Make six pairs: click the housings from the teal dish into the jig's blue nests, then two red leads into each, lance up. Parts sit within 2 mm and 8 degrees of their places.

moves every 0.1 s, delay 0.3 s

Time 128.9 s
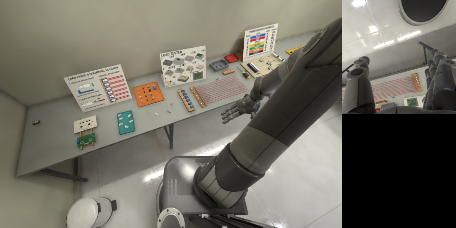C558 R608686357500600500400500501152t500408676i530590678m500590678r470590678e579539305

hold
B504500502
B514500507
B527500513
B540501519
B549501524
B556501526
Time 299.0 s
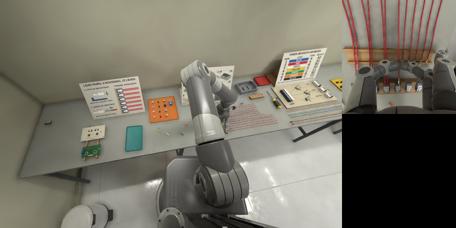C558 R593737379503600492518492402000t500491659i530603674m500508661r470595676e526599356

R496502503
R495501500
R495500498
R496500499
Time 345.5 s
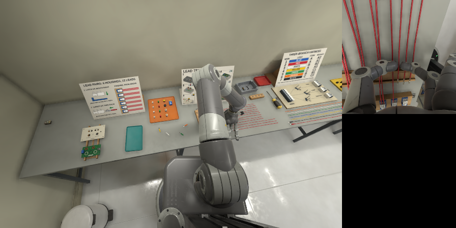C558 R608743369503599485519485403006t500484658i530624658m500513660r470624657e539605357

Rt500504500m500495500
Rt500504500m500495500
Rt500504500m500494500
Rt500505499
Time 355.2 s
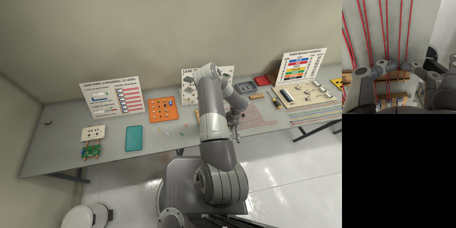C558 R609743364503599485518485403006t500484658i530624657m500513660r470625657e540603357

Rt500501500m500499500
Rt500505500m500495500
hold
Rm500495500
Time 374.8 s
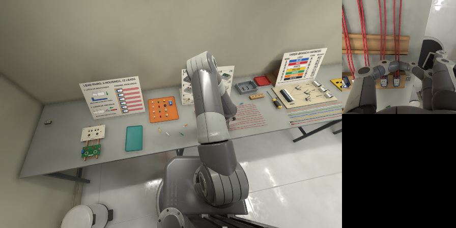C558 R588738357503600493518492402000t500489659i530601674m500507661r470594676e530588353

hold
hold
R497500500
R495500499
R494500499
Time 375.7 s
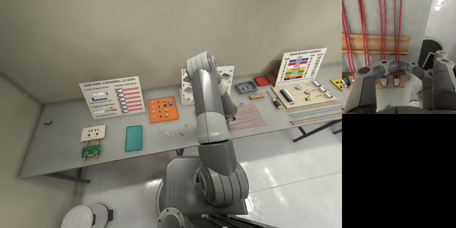C558 R588738357503600493518492402000t500489659i530601674m500507661r470594676e530588353

R495501499
R495501499
R494500499
R494500499
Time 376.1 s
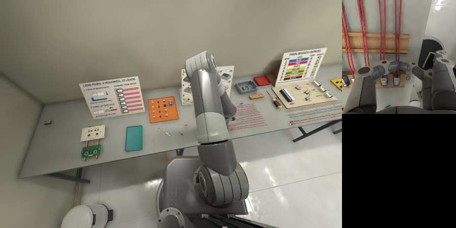C558 R586738357503600493518492402000t500489659i530601674m500507661r470594676e529587353

hold
hold
R494501499
R493501499
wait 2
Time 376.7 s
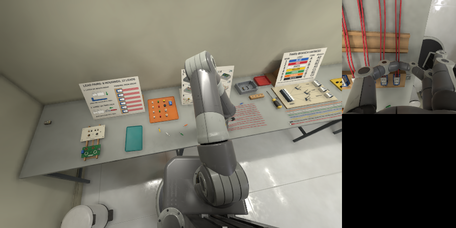C558 R586738356503600493518492402000t500489659i530601674m500507661r470594676e528587353

hold
R496500499t500515489i500503498m500476482r500503499
R498500500t500508493i500513491m500487490r500514493
R499501500t500499498i500521485m500500497r500521488
R499501500t500496499i500519486m500506499r500516490
Rt500495499m500506499r500516489
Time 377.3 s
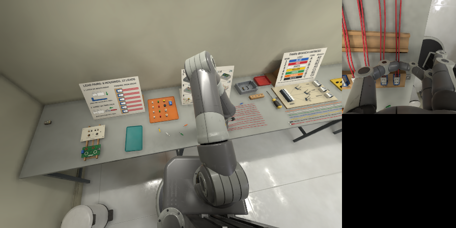C558 R586738356503600493518492402000t500489659i530601674m500507661r470595676e528587353

Rt500495500i500506495r500513490
Rt500496500i500506495m500502500
Rt500497500
hold
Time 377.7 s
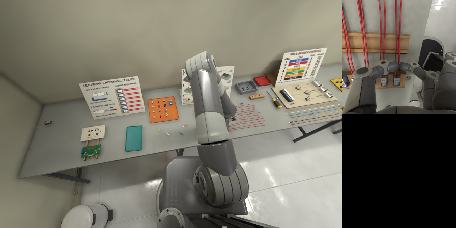C558 R587738357503600493518492402001t500487658i530619662m500511660r470615664e529588353

R498499501t500498501
R500499500t500498501
R502499500
R502501500
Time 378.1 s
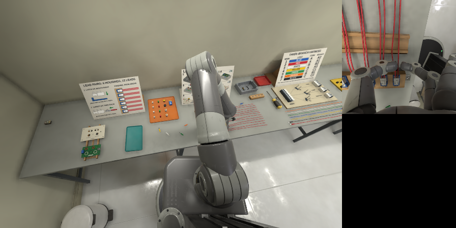C558 R587738356503600493518492402006t500484657i530624657m500513660r470625657e529588353

R501502501t500499501
R501503500t500500501
R501503500
Rt500501501
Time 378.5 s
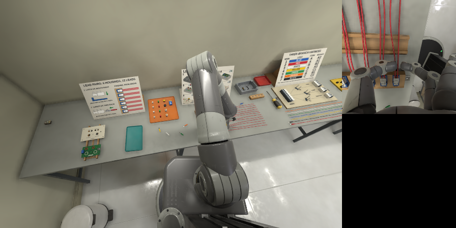C558 R588738356503600493518492402007t500483657i530625657m500513660r470625657e530588353

hold
hold
hold
Rt500500501
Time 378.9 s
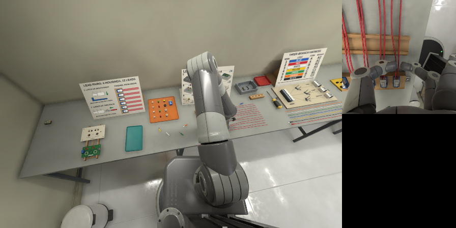C558 R588739357503600493518492402006t500484658i530625657m500513660r470625657e531588354

hold
hold
hold
hold
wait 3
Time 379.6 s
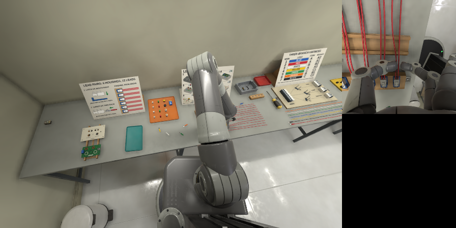C558 R588739357503600493518492402006t500485658i530625657m500513660r470625657e531588354

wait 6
R501498499
R501496499
hold
Rt500501500
R500502499
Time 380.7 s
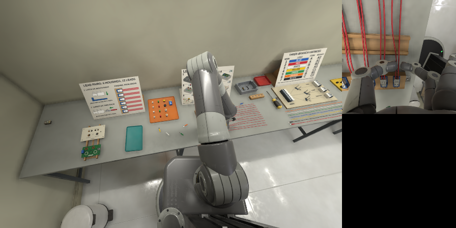C558 R588739357503600493518492402006t500485658i530625657m500513660r470625657e531588353

R500504499
Rt500501499
R500502500
hold
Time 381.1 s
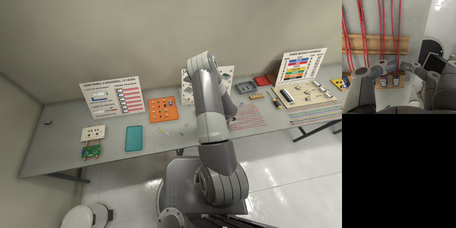C558 R588738356503600493518492402006t500484659i530625657m500513660r470625657e531588353

hold
hold
hold
Rt500499501
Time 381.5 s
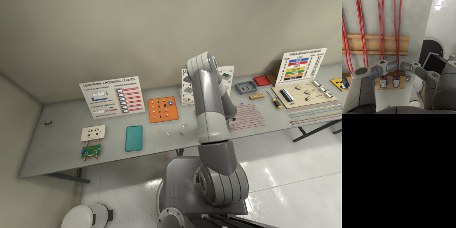C558 R588739357503600493518492402005t500486657i530625657m500513660r470625657e531588354

hold
hold
hold
hold
Rt500499501
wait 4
R500500500t500504501m500496501
hold
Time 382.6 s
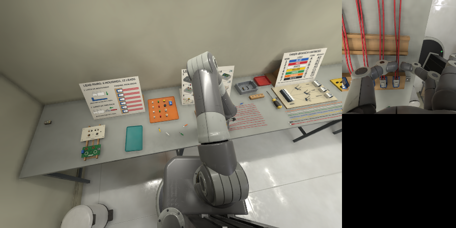C558 R588739357503600493518492402005t500485657i530625657m500513660r470625657e531588354

R500500501t500504500m500495500
Rt500504500m500494500
R500501500t500504500m500494500
Rt500504500m500494500
Rt500505500m500495499
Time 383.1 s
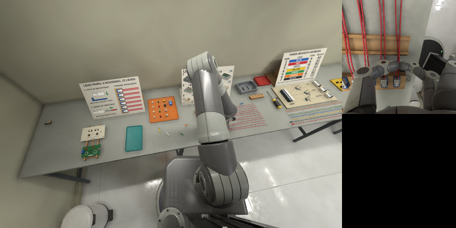C558 R588739357503600493518492402000t500488658i530625657m500509661r470625657e531588353

R500500499t500505499
R500499499t500502498m500493496
R500499499t500507495i500497502m500485490r500497502
R500499499t500513491i500494505m500477483r500494505
